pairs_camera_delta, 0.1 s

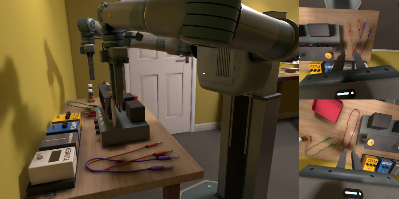R -300 -117 1076, 4 96 26, 31 24 -92, 19. L -107 -6 692, 4 96 27, 44 23 -87, 34. Base. Camera 377, -3 -96 -26

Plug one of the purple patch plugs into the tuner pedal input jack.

R: position x=-7 y=+60 z=-23 rotation rx=-0.1 ry=-0.1 rz=+0.0 grip=-19 | L: position x=-53 y=+47 z=+14 rotation rx=-0.1 ry=+2.8 rz=+1.2 grip=-26 | base forward=+0 left=+0 turn_left=+0.0
